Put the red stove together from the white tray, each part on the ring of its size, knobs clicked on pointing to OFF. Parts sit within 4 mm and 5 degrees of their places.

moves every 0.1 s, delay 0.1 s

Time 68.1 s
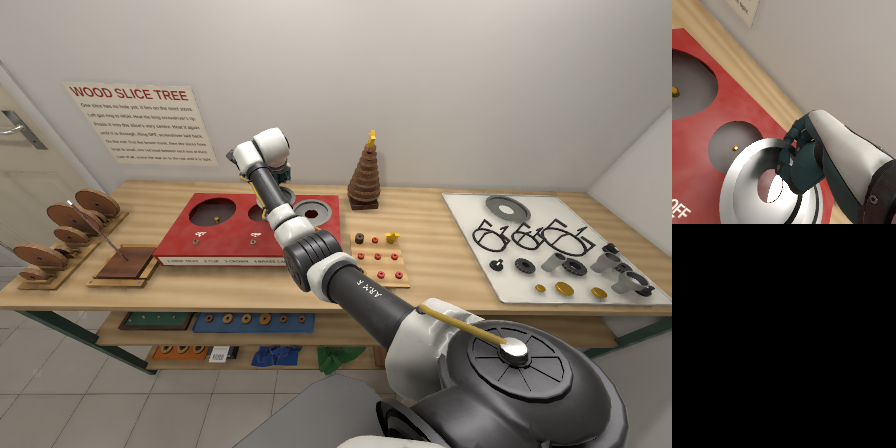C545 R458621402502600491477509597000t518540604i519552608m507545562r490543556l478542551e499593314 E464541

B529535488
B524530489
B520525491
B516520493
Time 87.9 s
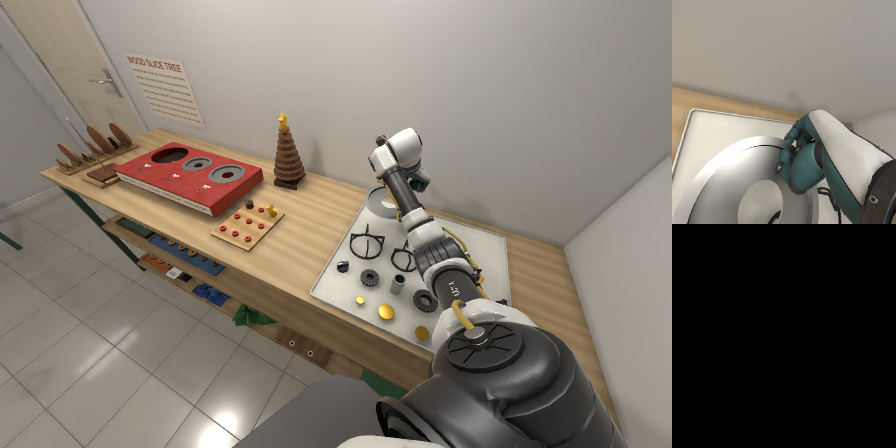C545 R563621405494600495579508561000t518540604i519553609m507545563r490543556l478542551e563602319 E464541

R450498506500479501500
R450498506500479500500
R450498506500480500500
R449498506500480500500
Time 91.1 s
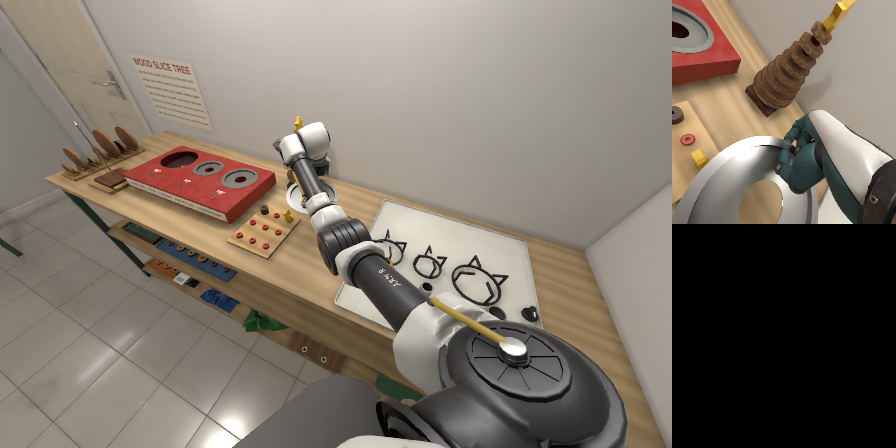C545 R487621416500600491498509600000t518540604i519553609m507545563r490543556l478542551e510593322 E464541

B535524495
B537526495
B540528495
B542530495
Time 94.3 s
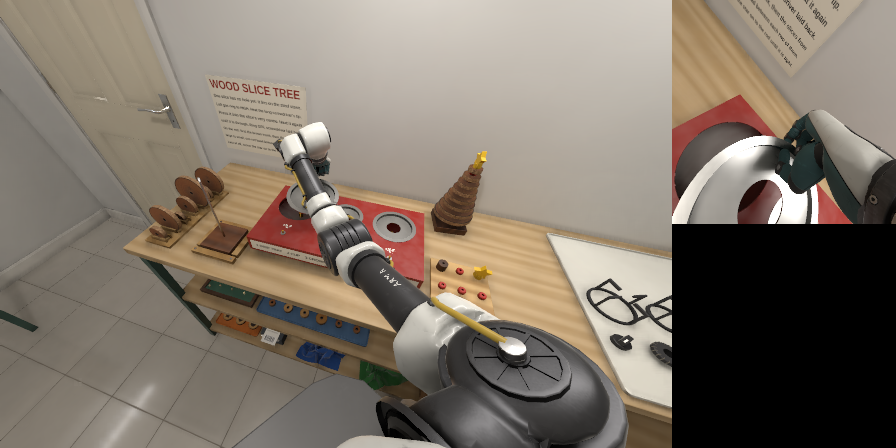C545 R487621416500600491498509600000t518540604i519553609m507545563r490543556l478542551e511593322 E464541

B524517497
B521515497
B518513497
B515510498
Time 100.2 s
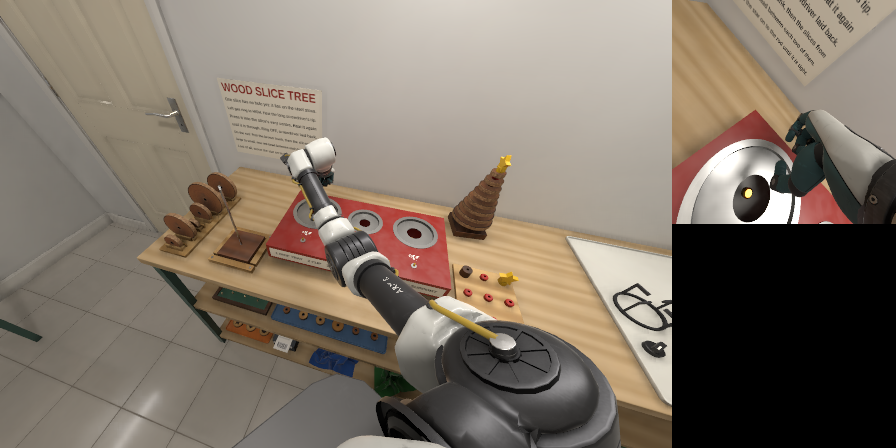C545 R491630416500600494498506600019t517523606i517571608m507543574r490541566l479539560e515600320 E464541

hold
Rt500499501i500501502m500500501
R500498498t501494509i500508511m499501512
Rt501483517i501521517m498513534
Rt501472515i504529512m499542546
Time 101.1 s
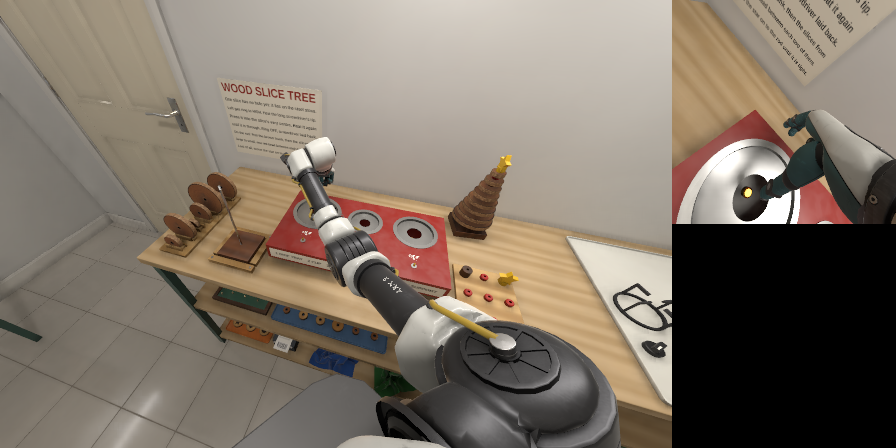C545 R491629416500600493498507600096t516490624i523605624m506600626r490541566l479539560e515600320 E464541

hold
hold
R501487498t499516502i500488501m500489500
R505477496t499518502m500487500
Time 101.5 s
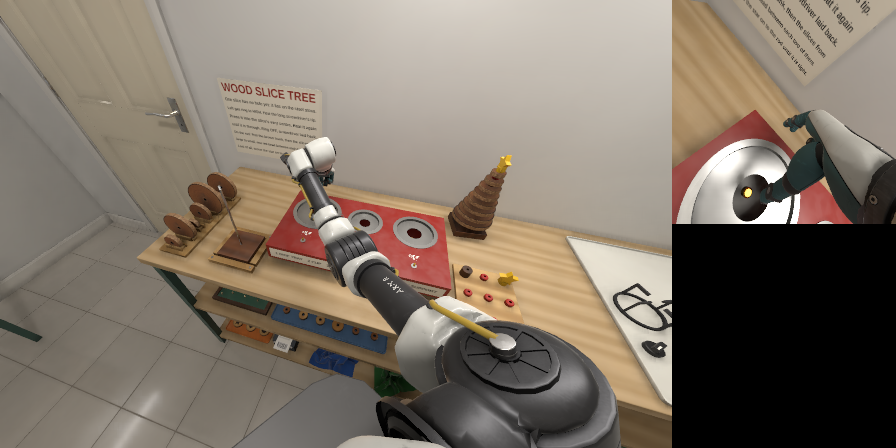C545 R491629416500600493498507600096t516488623i524606624m506606625r490541566l479539560e515600320 E464541

R519472489502499500500t500516501i500488500m500488500
R535479481502498500500t500511500i500489500m500488500
R548488475503497501500t500511500i500488500m500488500
R553493473502496501500t500508500i500489500m500488500
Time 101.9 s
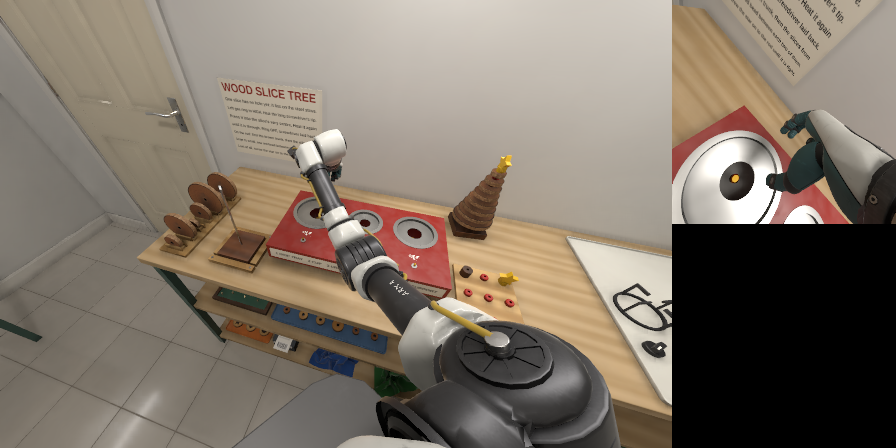C545 R500621412500600496497504600064t515509625i524587625m506588625r490541566l479539560e521603320 E464541

R553497472502496500500i500495500m500495500
R552498472502496500500t500499500i500499500m501500500
R547499474502497500500t500509498i500495499m500496499r500500499l500500499
R541498477t500501500i500498500m500498500r500499500l501500500
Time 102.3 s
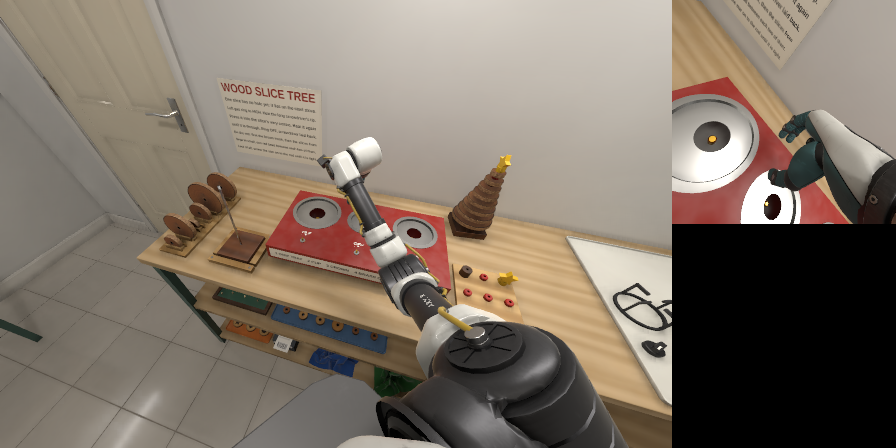C545 R519621402500600499491501600051t515514625i524580625m507581625r490541566l479539560e545612315 E464541

R525498485500499500500t501510499i500494500m500494500r500500499l500500499
R511498493t500496501i500501501m500500501r500500501l500500501
Ri500502500
R499498499500500500500m500502500
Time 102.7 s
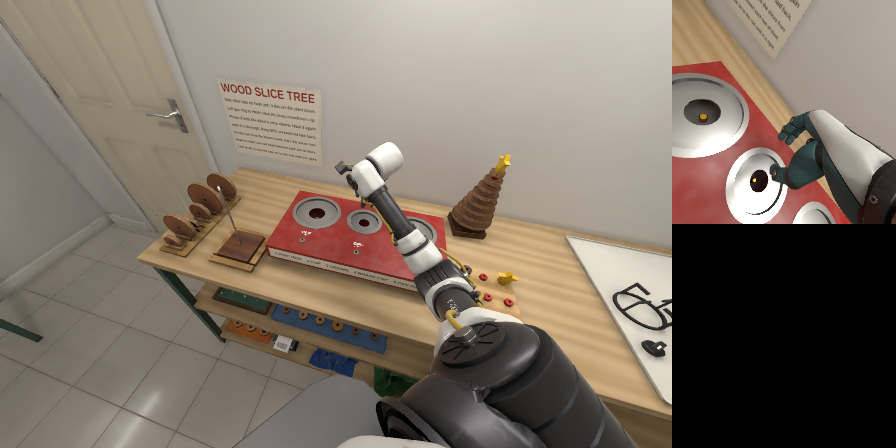C545 R528621398500600500490500600043t515519624i524576626m506577625r490540565l478539560e564611311 E464541

Rt500498500
hold
B499499499
B497497495
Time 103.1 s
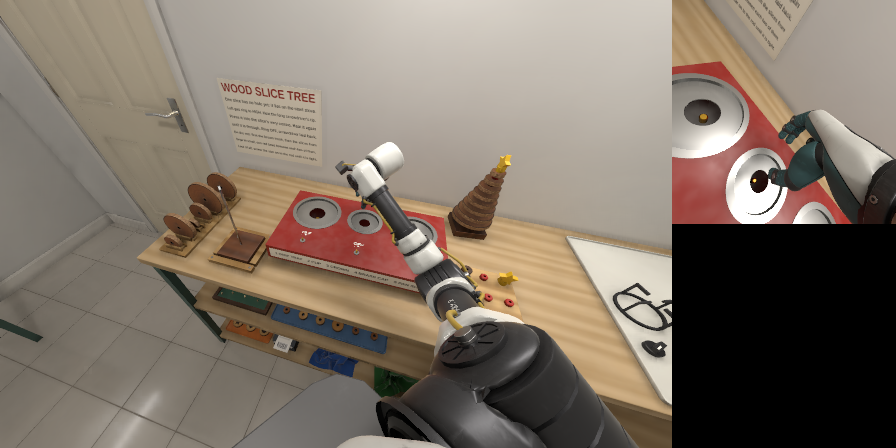C545 R528621397500600500490500600048t515515625i524578625m506578625r490540566l478539560e565611311 E464541

B494494490
B490490484
B486487478
B483484473
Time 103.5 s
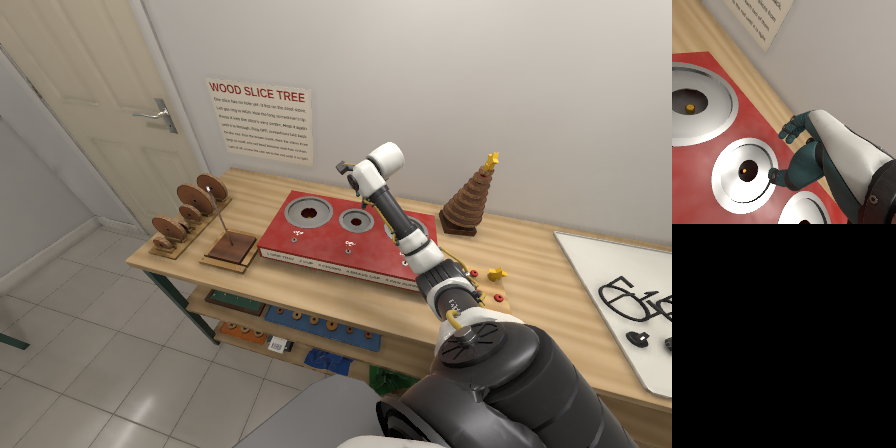C545 R529621397500600500490500600048t515515625i524578625m506578625r490540566l478539560e564611311 E464541

B480481468
B476478463
B473476458
B471474455
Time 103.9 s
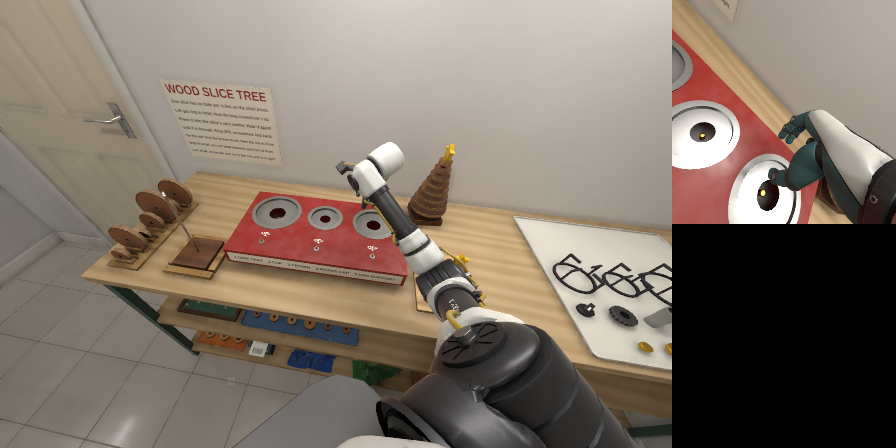C545 R528621397500600500490500600048t515515625i524578625m506578625r490540566l478539560e562611312 E464541

B469471451
B467470448
B465469445
B464468444
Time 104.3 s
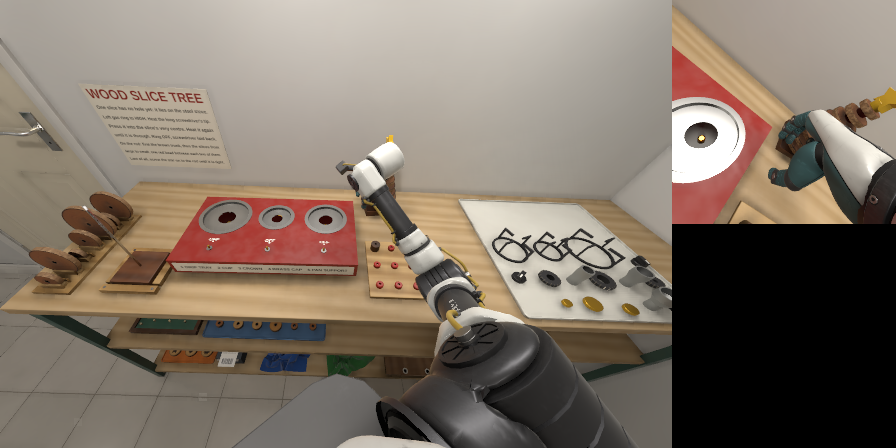C545 R528621397500600500490500600048t515515625i524578625m506578625r490540566l478539560e565611311 E464541

B462466442
B462466441
B461466440
B462467441
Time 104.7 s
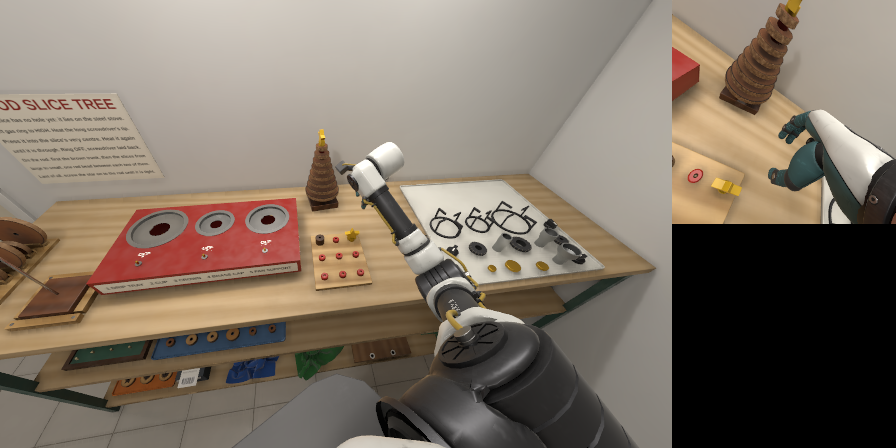C545 R528621397500600500490500600048t515515625i524578625m506578625r490540566l478539560e560611312 E464541

B462466441
B464467443
B464468444
B465470446
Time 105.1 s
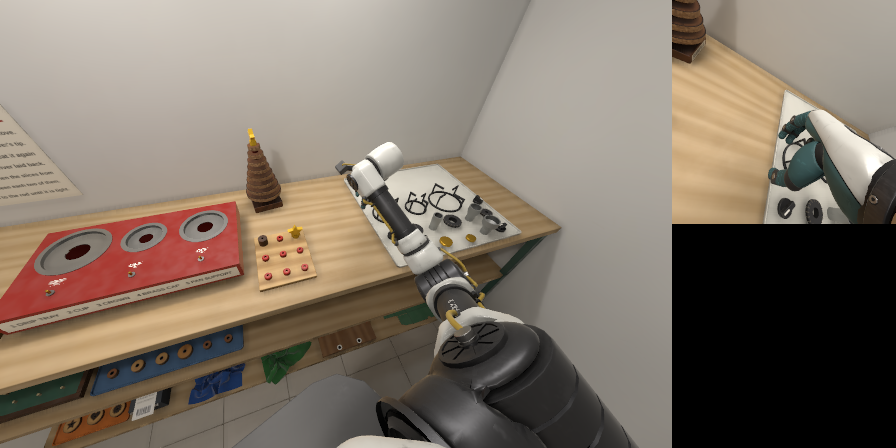C545 R528621397500600500490500600048t515515625i524578625m506578625r490540566l478539560e560611312 E464541

B467471449
B470472452
B473475457
B475477461
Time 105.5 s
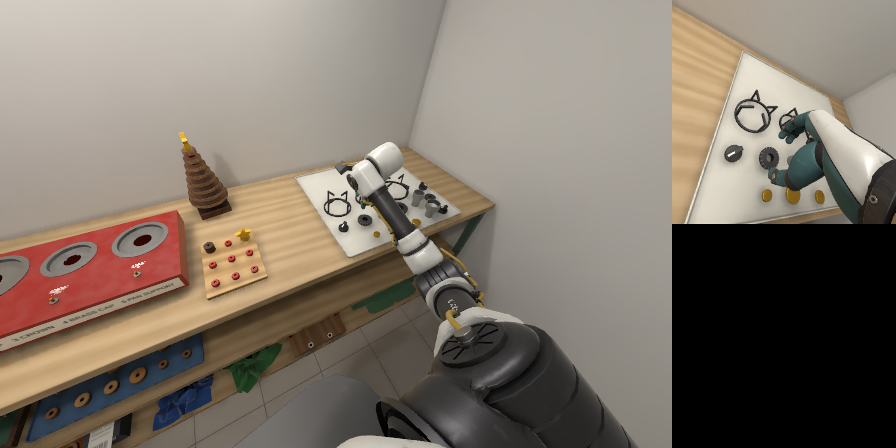C545 R528621397500600500490500600048t515515625i524578625m506578625r490540566l478539560e560611312 E464541

B478480465
R499498499 B481483470
B485486476
B488488481
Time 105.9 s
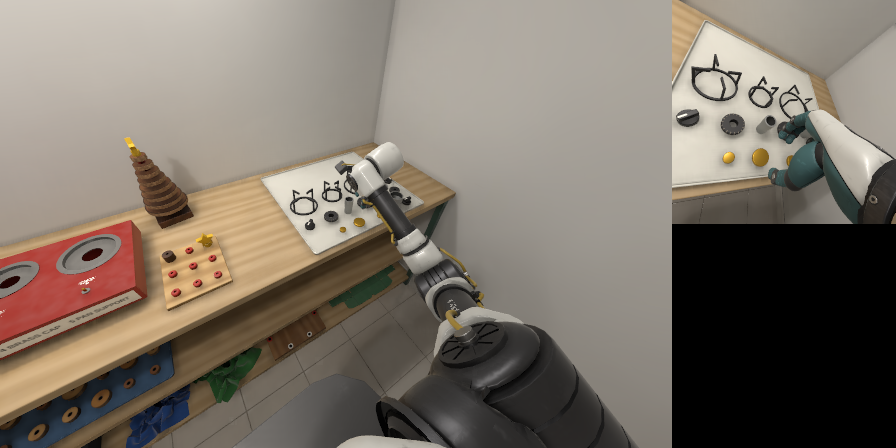C545 R527621397500600500490500600048t515515625i524578625m506578625r490540566l478539560e562611312 E464541

B492492487
B495495492
hold
hold
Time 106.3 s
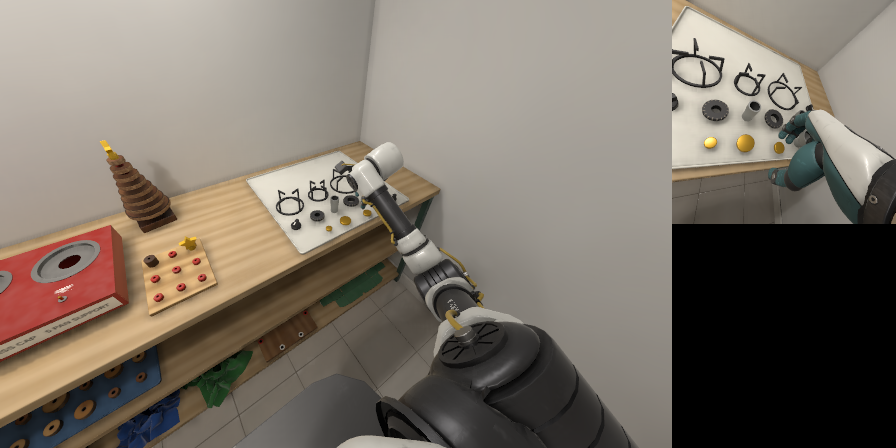C545 R527621397500600500490500600048t515515625i524578625m506578625r490540566l478539560e563611311 E464541

hold
hold
hold
hold
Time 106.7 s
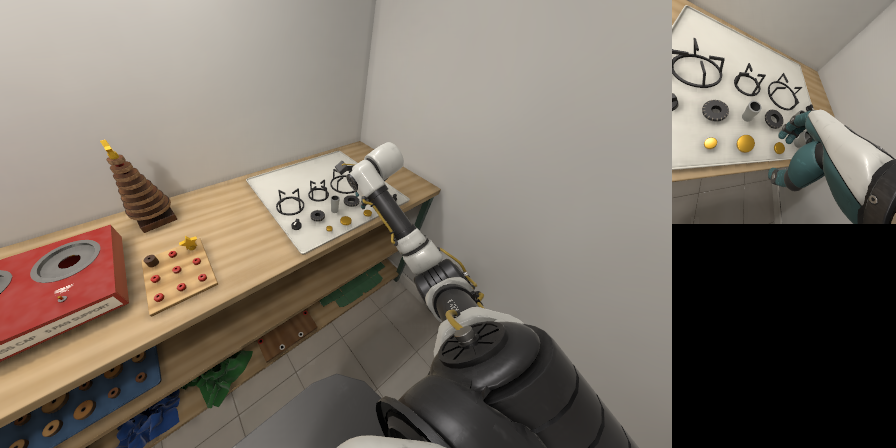C545 R528621398500600500490500600048t515515625i524578625m506578625r490540566l478539560e564611311 E464541

hold
hold
R490498509
R480498519
R468498529500499500500
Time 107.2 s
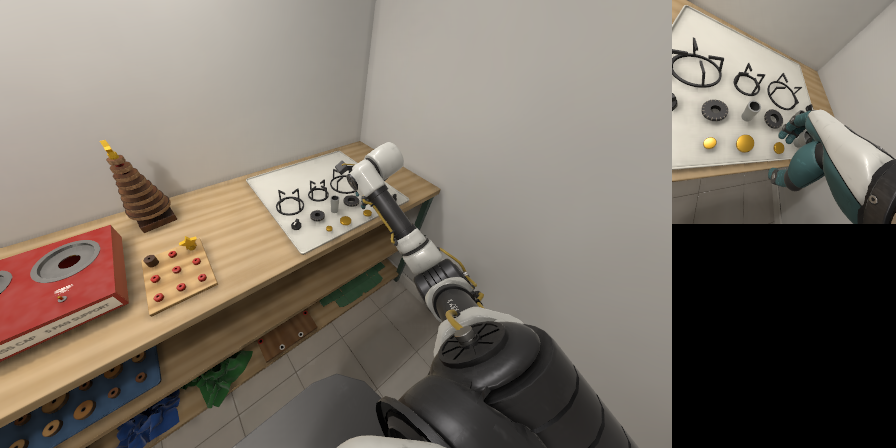C545 R527621399500600500490500600048t515515625i524578625m506578625r490540566l478539560e562611312 E464541

R463498534
R461498536501498500500
R462498535501498499500
R465498532
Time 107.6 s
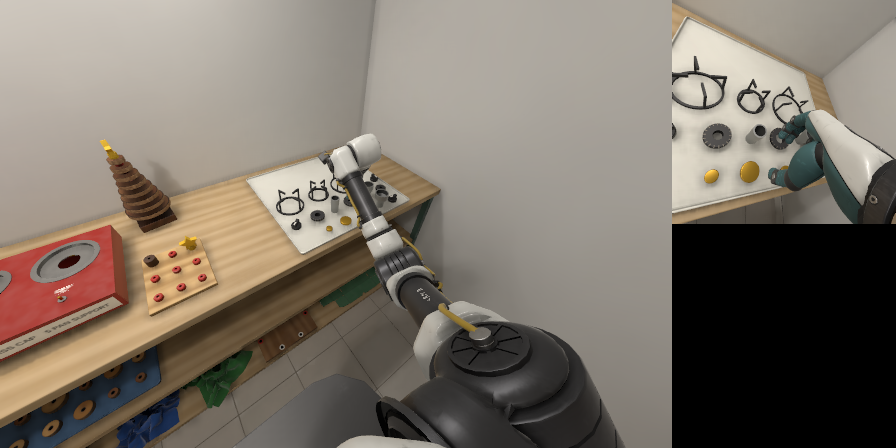C545 R515621411499600499489501599048t515515625i524578625m506578625r490540566l478539560e539608319 E464541

R470497528501499500500
R481497518
hold
hold
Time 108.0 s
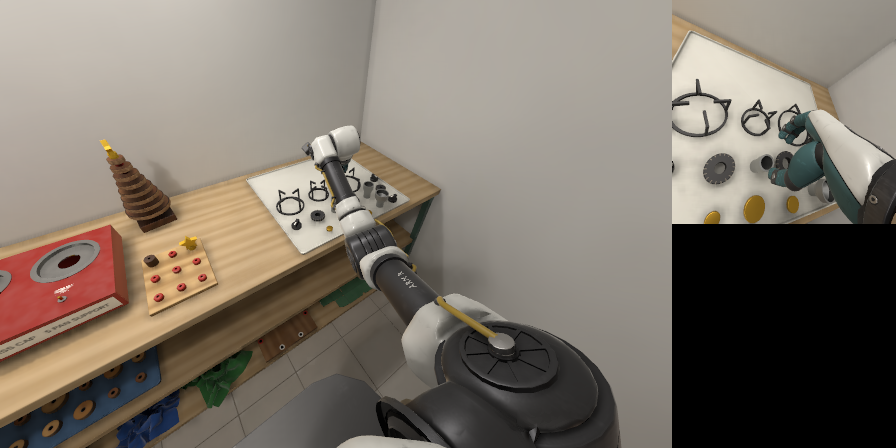C545 R504621421500600499487501599048t515515625i524578625m506578625r490540566l478539560e525598324 E464541

hold
hold
hold
R505516496
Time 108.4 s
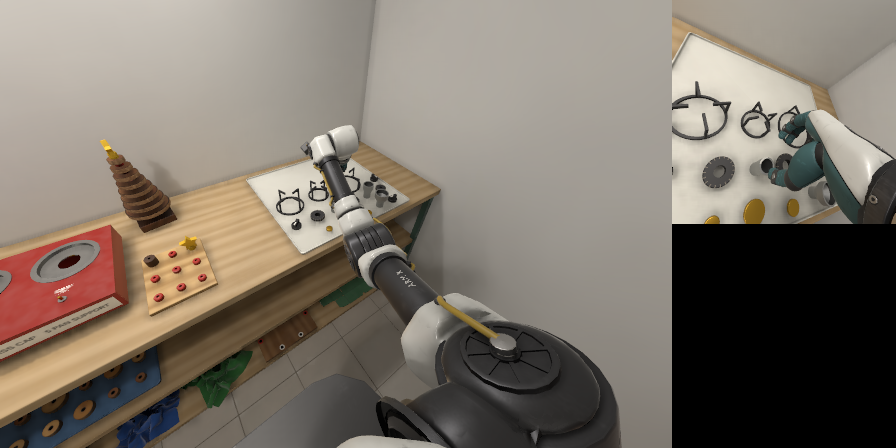C545 R503621422500600500487500599048t515515625i524578625m506578625r490540566l478539560e524598324 E464541

R510532494
R510542494
R506537496
R501528497
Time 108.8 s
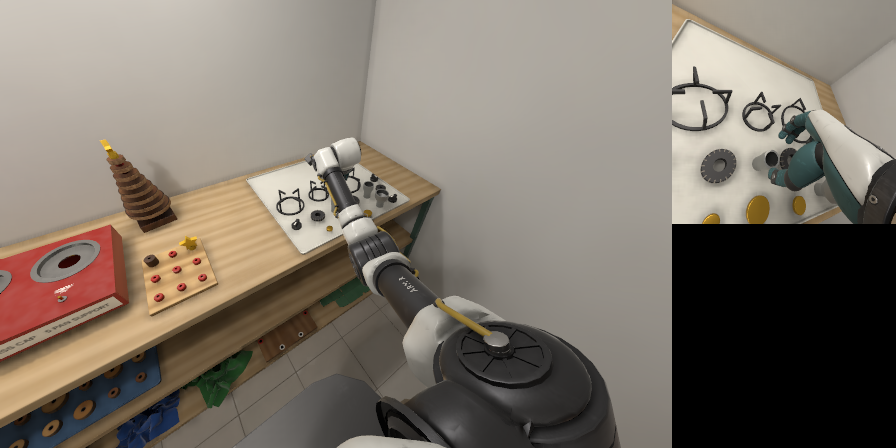C545 R506631421500600500487500599048t515515625i524578625m506578625r490540566l478539560e527603322 E464541

R500518498
R499508498
hold
R500498498
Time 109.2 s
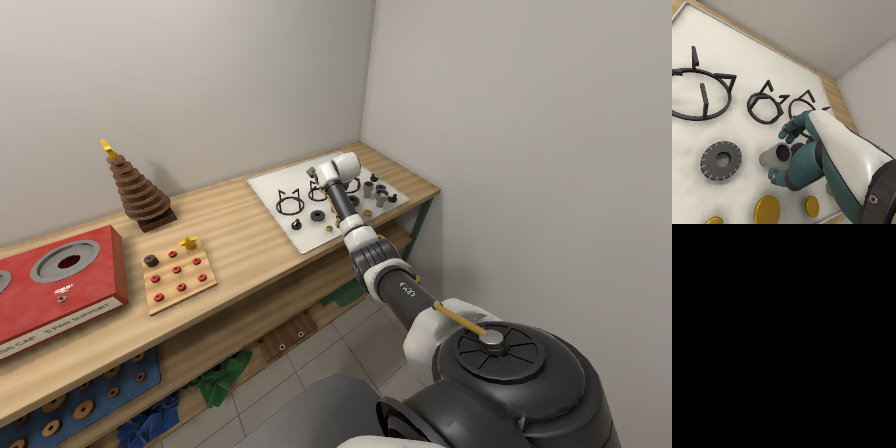C545 R506639421500600500487500599048t515515625i524578625m506578625r490540566l478539560e528605320 E464541

hold
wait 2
Rt500506500i500495500m500495500
hold
Ri500495500m500495500
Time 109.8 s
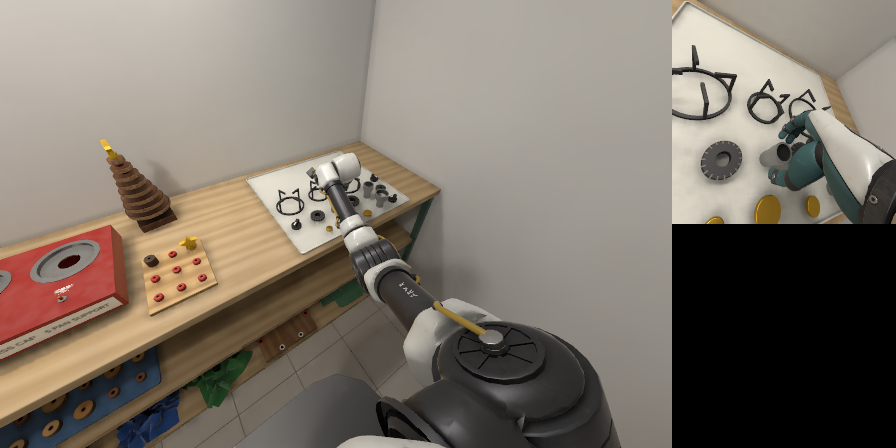C545 R506640421500600500487500599046t515516625i524577625m506577625r490540566l478539560e528606320 E464541

Rt500505500i500495500m500495500
Rt500505500i500495500m500495500
Ri500495500m500495500
Rt500505500i500495500m500495500
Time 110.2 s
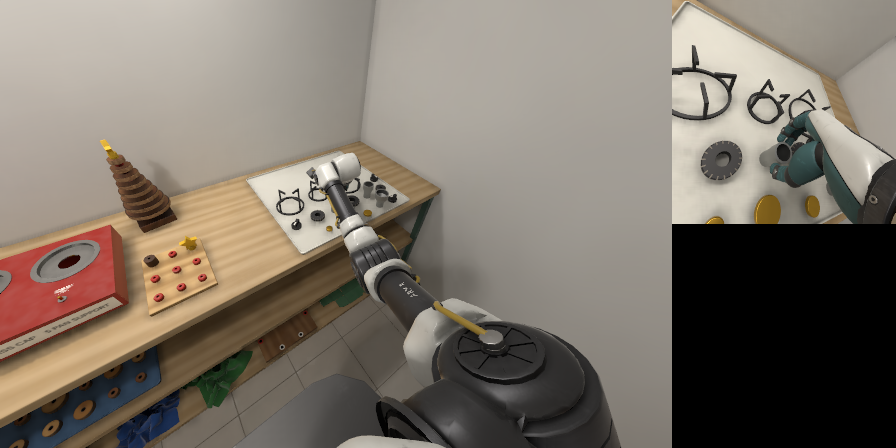C545 R506640421500600500487500599032t515523625i524570625m506570625r490540566l478539560e528606320 E464541

Rt500500499i500495500m500501500
Rt500505499i500499500m500498499l500500499
Rt501511497i499498499m500496498r500500498l501501498
Rt501513497i499497498m500495498r500500497l501500497
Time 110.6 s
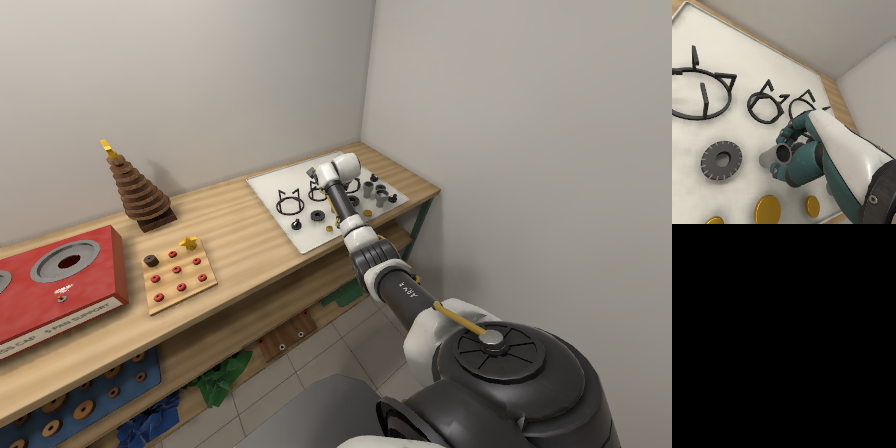C545 R506639421500600500487500599030t515523625i524567626m506569625r490540566l478539560e528606320 E464541

Rt501511498i499496499r500500497l501500497
R500496499i500495499m500494498r500500497
R500489499r500500497l501500497
R500478499r500500497
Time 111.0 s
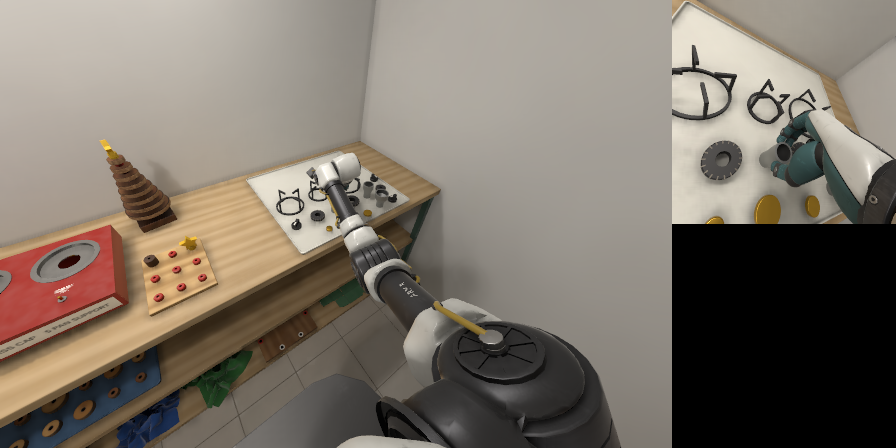C545 R506640421500600500487500599028t515526624i524568625m506569625r490540563l479539556e528605320 E464541

R499463499
R500451499r500500497l500500498
R506446501500498500500t501511497i499494498
R515449504500497499500t501513497m499493498l500501498
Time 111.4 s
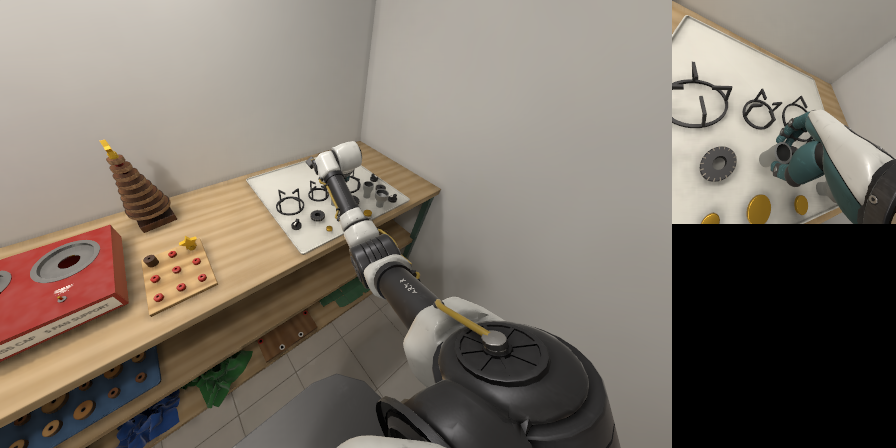C545 R506629421500600500487500599028t515525624i524568625m507569625r491540559l479539554e528603322 E464541

R526463508500496499500t501514497i499493499m499492498r499501498
R531478510500496500500l500501499
R524491507r500501499l500501499
R511496503t501514496i499494498r500502499l500501499
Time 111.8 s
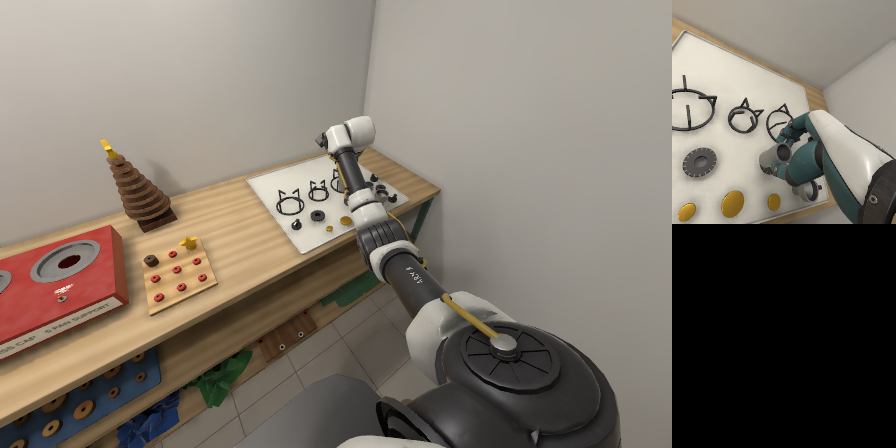C545 R514615424500600500483500598027t515526624i524567625m506568625r490541557l479540552e532595327 E464541

R501498499
hold
hold
B501502502
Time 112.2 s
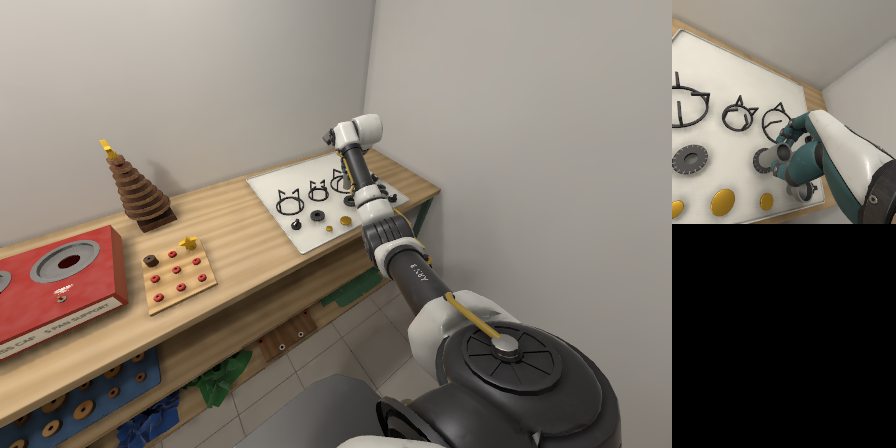C545 R517614425500600500482500598027t515526624i524567625m506568625r490542556l478541551e533594327 E464541

B503508508
B505517516
B508526525
B510535534
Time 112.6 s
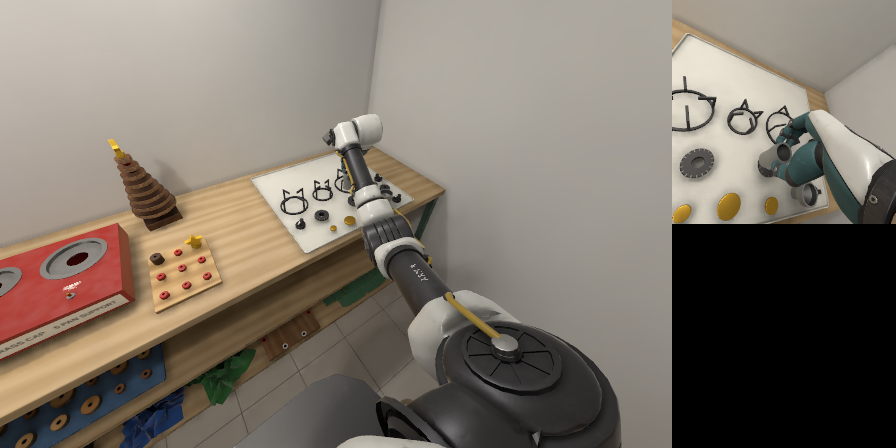C545 R516614425499600500482500598027t515526624i524567625m506568625r490542556l478541551e531594327 E464541

B512543542
B514550549
B516556554
B517562560
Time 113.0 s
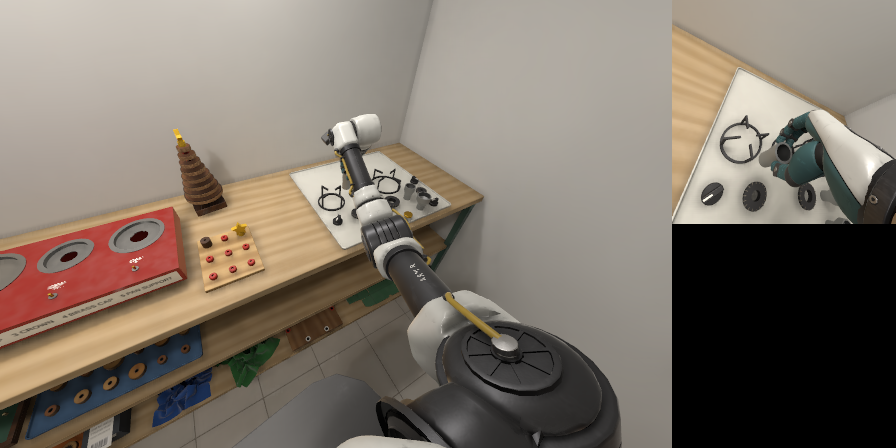C545 R516614425500600500482500598027t515526624i524567625m506568625r490542556l478541551e528594326 E464541

B517565563
B518568566
B518570568
B518569568
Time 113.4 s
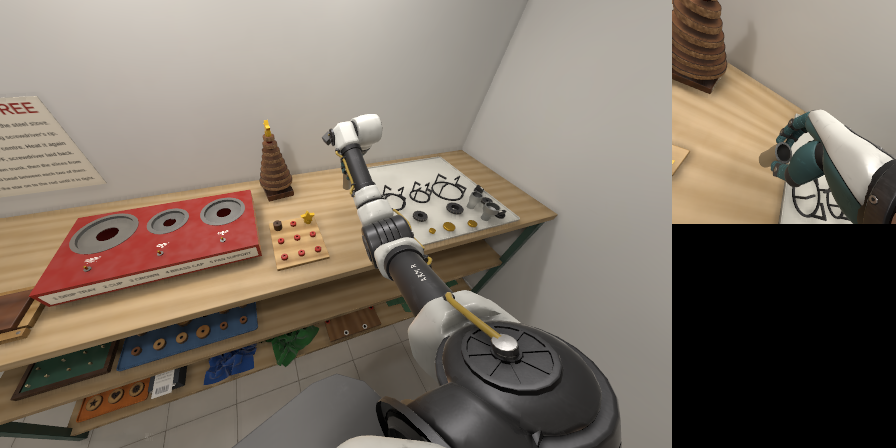C545 R516614425500600500482500598027t515526624i524567625m506568625r490542556l478541551e527594326 E464541

B518569567
B517567565
B516563561
B516559558
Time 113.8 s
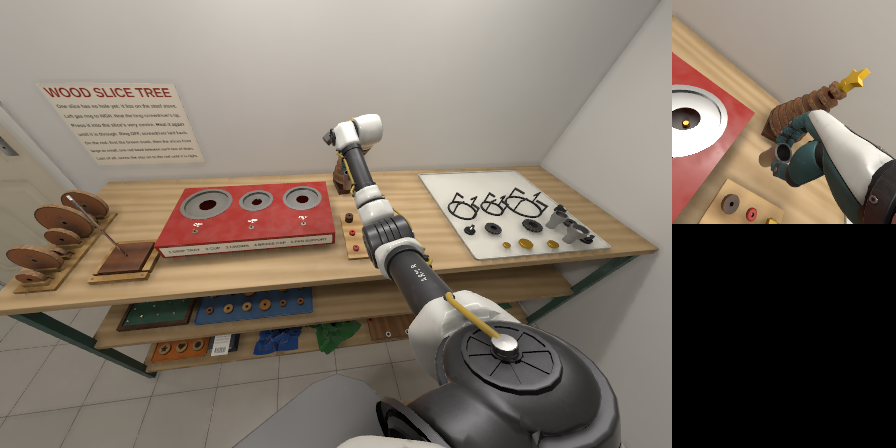C545 R517614425500600500482500598027t515526624i524567625m506568625r490542556l478541551e535594327 E464541

B515553552
B513546545
B511539538
B509530530
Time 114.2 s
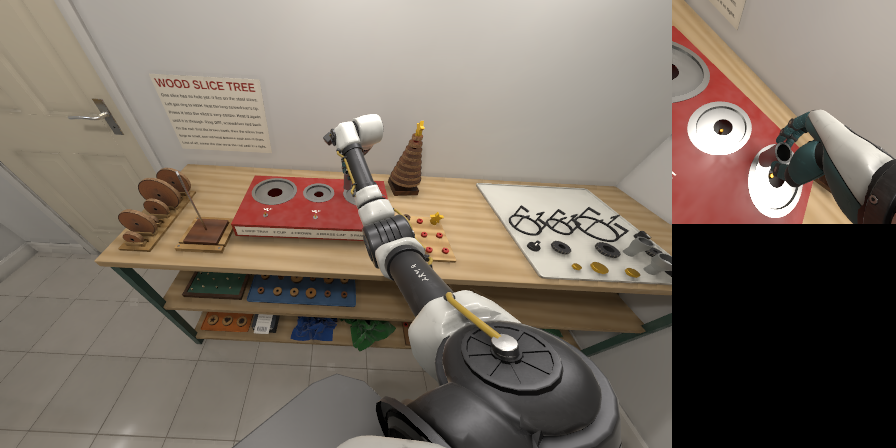C545 R518614425500600500482500598027t515526624i524567625m506568625r490542556l478541551e535594327 E464541

B506521521
B504512512
hold
hold
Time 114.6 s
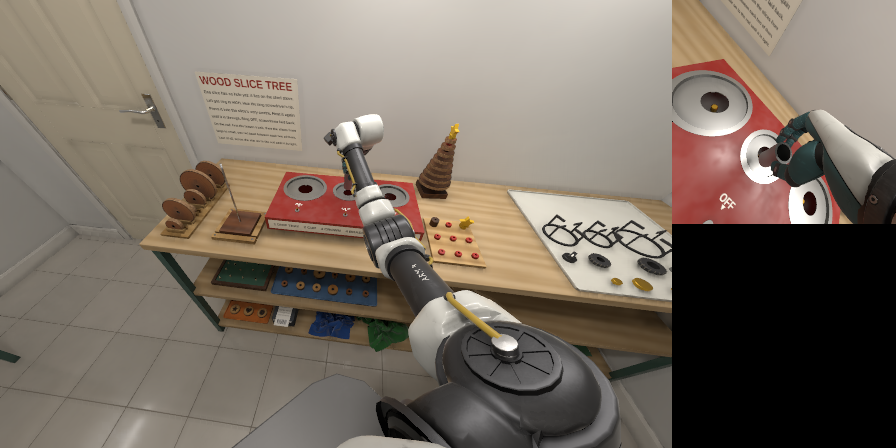C545 R518614425500600500482500598027t515526624i524567625m506568625r490542556l478541551e535594328 E464541

Rt500514497i498493498m501492497
hold
hold
hold
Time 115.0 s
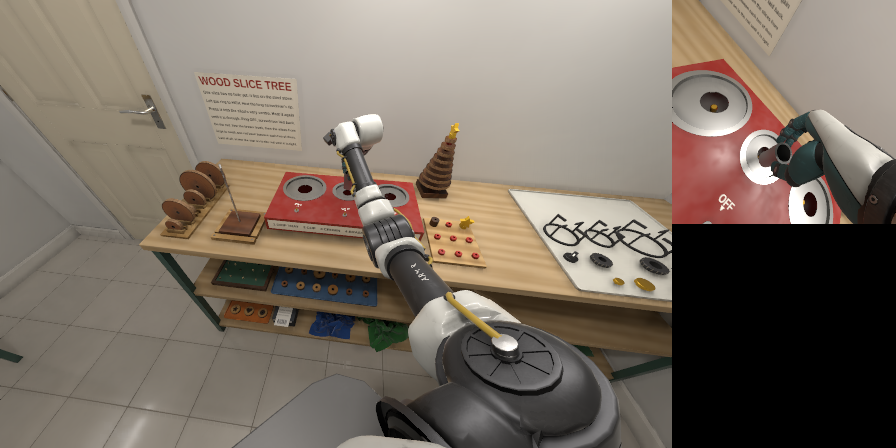C545 R517614425500600500482500598027t515525624i523567625m507568625r490542556l478541551e533594327 E464541

hold
hold
hold
hold
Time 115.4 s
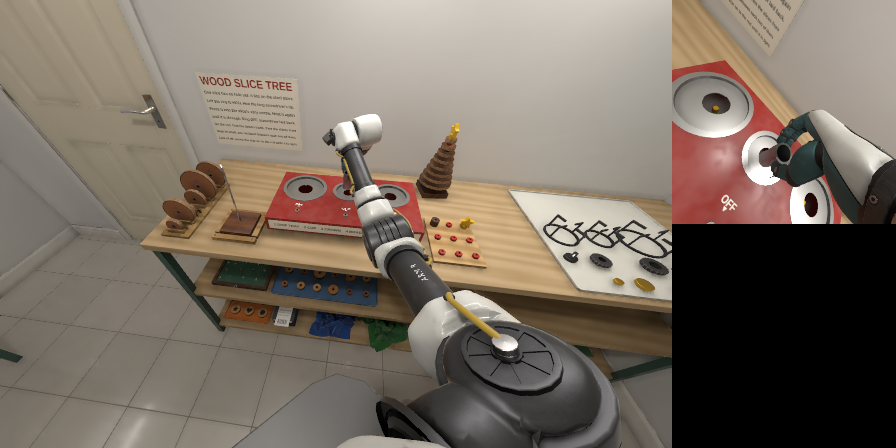C545 R517614425500600500482500598027t515525624i523567625m507568625r490542556l478541551e534594327 E464541

hold
R502508506
R505521513
R506534515
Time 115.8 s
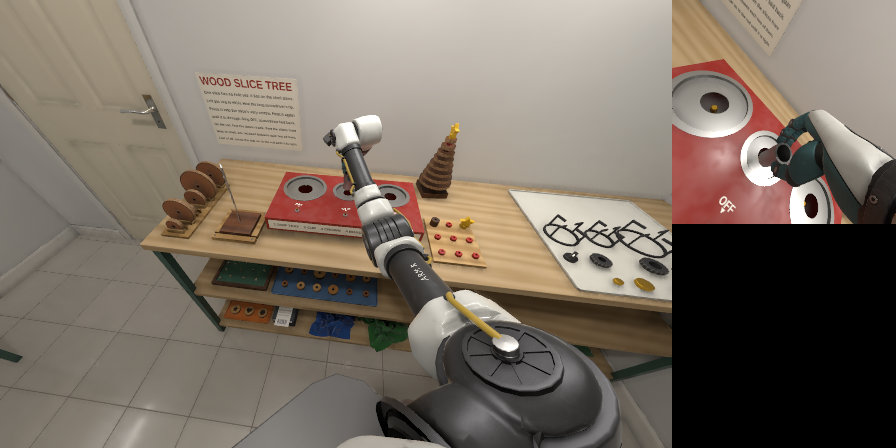C545 R517616427500600500482500598027t515525624i523567625m507568625r490542556l478541551e533594328 E464541

R505538511
R502535505
R501527500
R500518498
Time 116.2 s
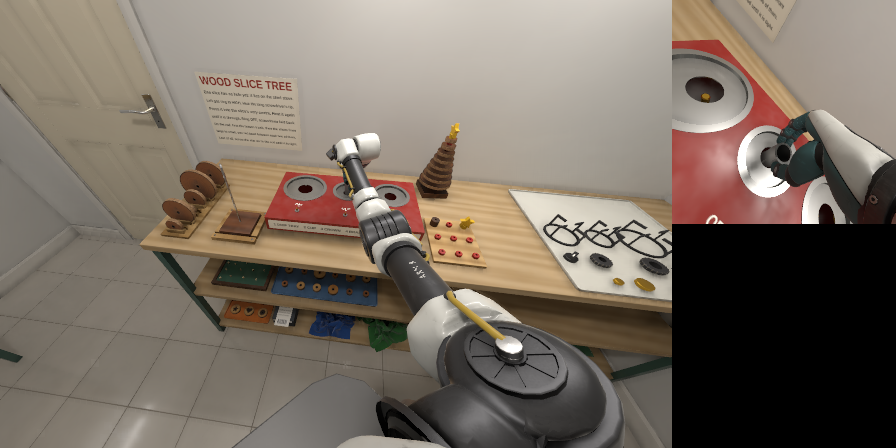C545 R519630431500600499482500598027t515525625i523567625m507568625r490542556l478541551e532591328 E464541

R500512497
R499504498
hold
hold
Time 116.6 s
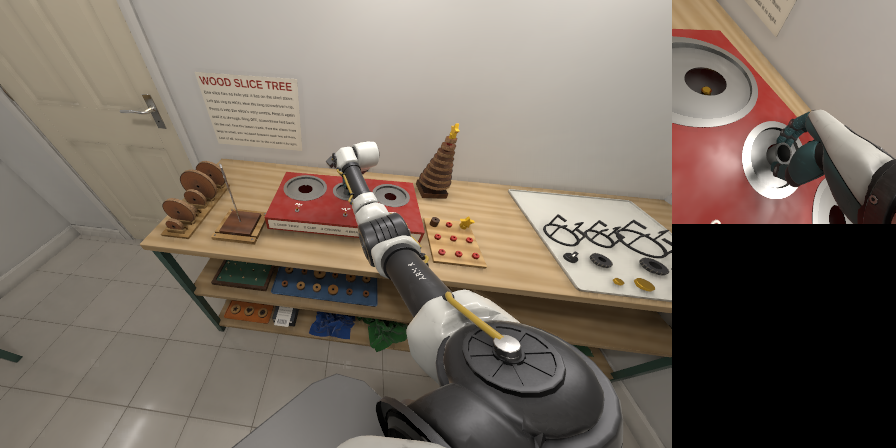C545 R519635431500600500482500598027t515525625i523567625m507568625r490542556l478541551e531593328 E464541

hold
Rt501508499i500497500m500496499
Rt499500500i500499500m500499500
Rt500498500i500502500m500502500
Rt500496500i500504500m500504500
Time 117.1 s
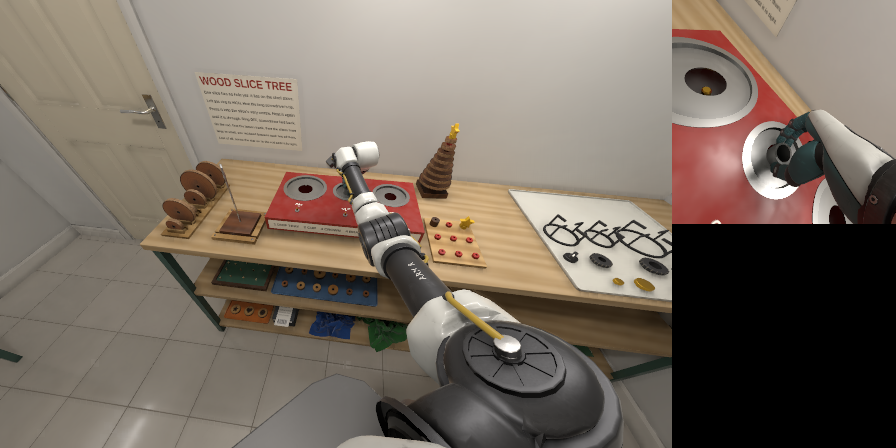C545 R519635431500600500482500598029t515524625i524567625m507568625r490542556l478541551e531593328 E464541

Rt500491500i500511500m500510500r500499502l500499501
R500498498i500510500r500497503l500498505
Ri500506500r500499506l500499504
Rt500499500r500499504
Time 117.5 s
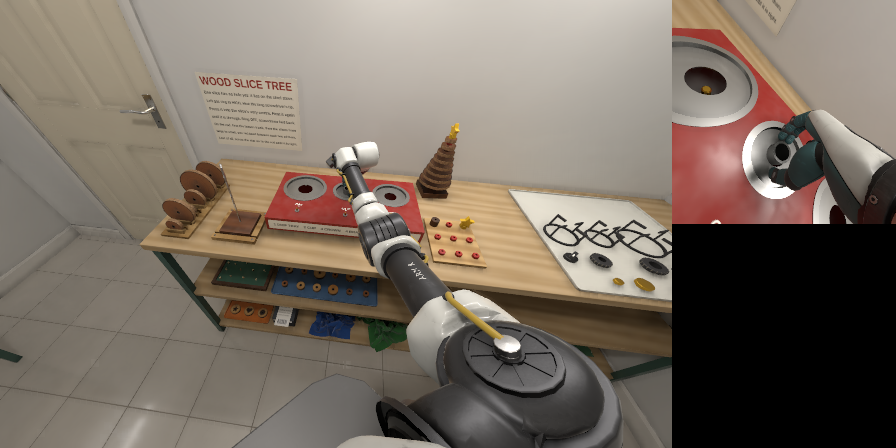C545 R519635431500600500482500598048t515515625i523578625m507578625r490540559l478540554e531593328 E464541

Rm499500500r500500503l501500502
Rr500500502
R500492498r500500502l500500502
R500483498r500500502l500500502
R504471497500502500500r500500502
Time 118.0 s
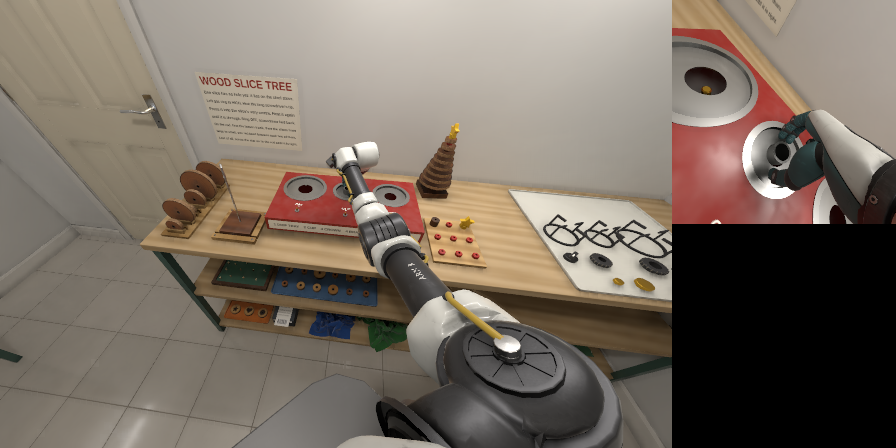C545 R519635431500600500482500598048t515515625i524578625m506579626r490540563l479540556e531593328 E464541

R512462493500506500500r500500502l500500502
R524464489500510500500
R538475484500514500500
R546488481500516500500
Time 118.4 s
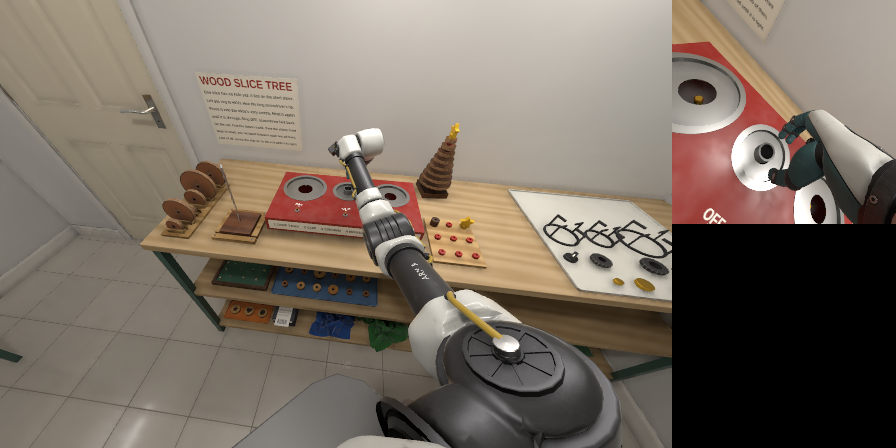C545 R523623430500600500488500599048t515515625i524578625m506579625r490540566l478540559e535593328 E464541

R550495480500517500500
R548497480500515500500
R544498482500512500500
R531498486499508500500
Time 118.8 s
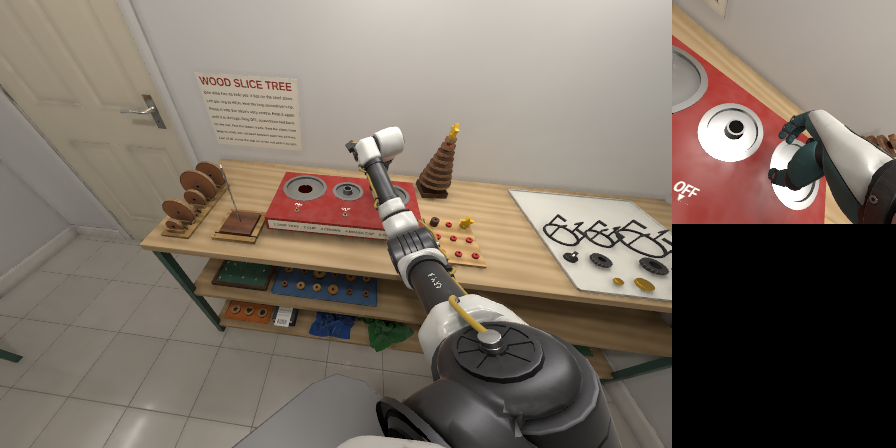C545 R541621423500600501509499600048t515515625i524578625m506579626r490540566l478540559e550600323 E464541

R516498492
hold
hold
hold
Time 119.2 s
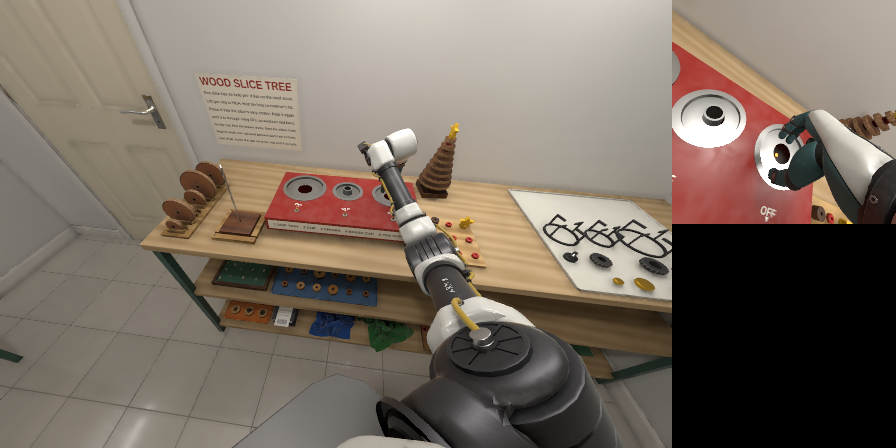C545 R549621420500600500517500599048t515515625i524578625m506579626r490540566l478540559e557601321 E464541

R500498498 B500498498
B499494495
B499489492
B498484488
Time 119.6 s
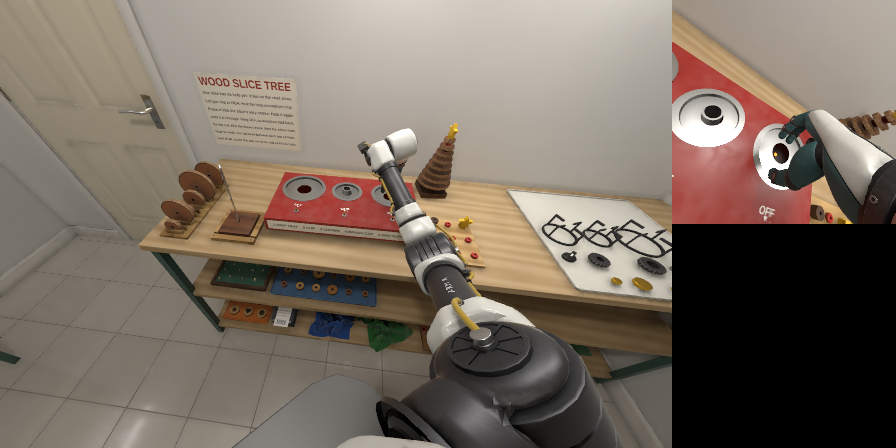C545 R549620420500600500516500599048t515515625i524578625m506579626r490540566l478540559e558601322 E464541

B497480484
B496476481
B496472478
B496468475
